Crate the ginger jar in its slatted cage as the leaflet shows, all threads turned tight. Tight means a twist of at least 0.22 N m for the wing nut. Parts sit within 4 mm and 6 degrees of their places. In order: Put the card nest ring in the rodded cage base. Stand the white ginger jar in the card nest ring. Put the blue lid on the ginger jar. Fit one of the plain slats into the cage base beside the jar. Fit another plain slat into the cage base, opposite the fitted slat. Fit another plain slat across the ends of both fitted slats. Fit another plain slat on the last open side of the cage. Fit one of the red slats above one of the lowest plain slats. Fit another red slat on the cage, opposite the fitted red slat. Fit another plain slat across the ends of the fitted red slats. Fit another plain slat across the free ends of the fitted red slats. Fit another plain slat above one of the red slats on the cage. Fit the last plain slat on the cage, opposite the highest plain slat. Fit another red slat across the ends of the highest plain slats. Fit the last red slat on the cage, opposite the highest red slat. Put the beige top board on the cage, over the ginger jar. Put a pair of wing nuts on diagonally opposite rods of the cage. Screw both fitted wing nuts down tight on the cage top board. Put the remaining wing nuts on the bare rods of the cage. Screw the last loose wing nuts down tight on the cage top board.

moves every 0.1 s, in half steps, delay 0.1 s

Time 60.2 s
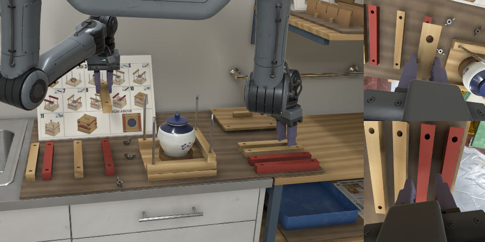C522 R593649575515599507544500410036e552578488 L446611574495598517597501524025e413578483

R534502509501534498500 L625498512
R517502502501518498500 L626502510
R504502500 L626504510
L623506511
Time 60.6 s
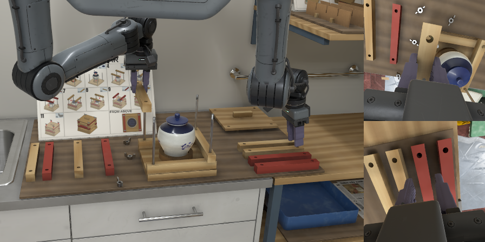C522 R599650577517598504523500403036e554577496 L473611577495598517597501523025e418577498

L616508512
L591506507
L563504504501500498500
L532502503
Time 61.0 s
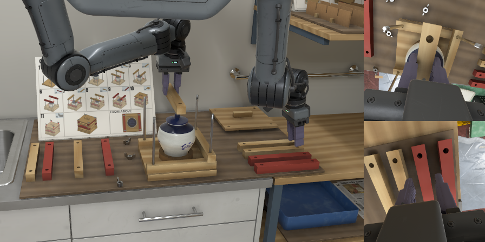C522 R599650577517598504523500403036e554577496 L496612579495598517597501524025e431574509

hold
hold
hold
hold
hold
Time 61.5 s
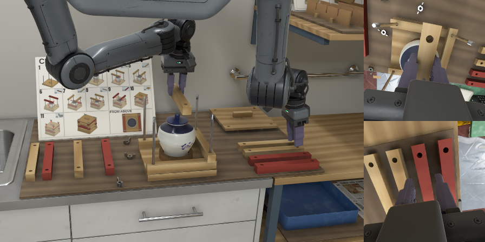C522 R599650577517598504523500403036e554577496 L498613579496598517597500524025e434574511

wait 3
L478500495
L455502490
R498500499 L441502487
L440502484
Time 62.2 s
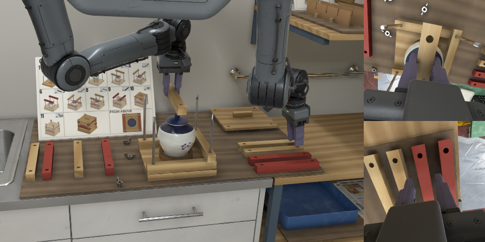C522 R599650577517598504523500403036e554577496 L493613578496598517597500524025e430575508

L439502486
L441502487
L455506490
L471512491
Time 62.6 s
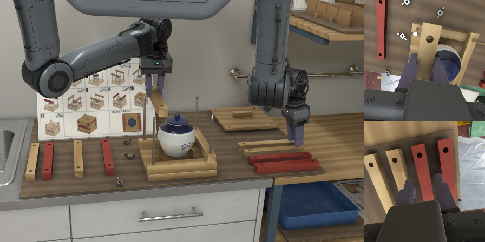C522 R599650577517598504523500403036e554577496 L480613575496598517597500524025e422577501

L486514497
L496514500
L500508500
hold
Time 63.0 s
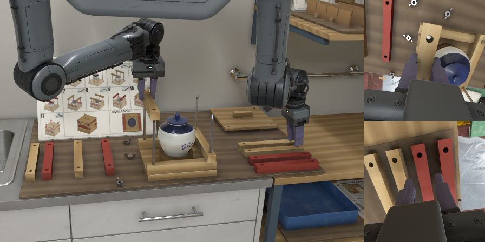C522 R599650577517598504523500403036e554577496 L476616574496598517597500524025e419577498

hold
L502500501
R500502500 L502504501
R501512503 L500522500
